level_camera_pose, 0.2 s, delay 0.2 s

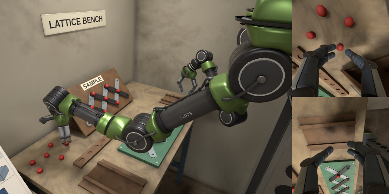R 274 517 1073, 1 100 0, 89 -1 -45, 35, tips 0 -26 145, 12 25 146, -12 26 147. L -329 590 678, 5 100 -7, -40 9 91, 23, tips 0 21 146, 12 -19 147, -12 -20 146. Base. Camera 613, 2 47 88, 100 -5 0
R569629518501600500589499455035t500500500i500500500m500500500 L418648419505600493460509591023t500500500i500500500m500500500 B500500500

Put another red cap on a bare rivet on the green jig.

Ri500499500 L418652419504600493460508591014t500495500i500505500m500504500
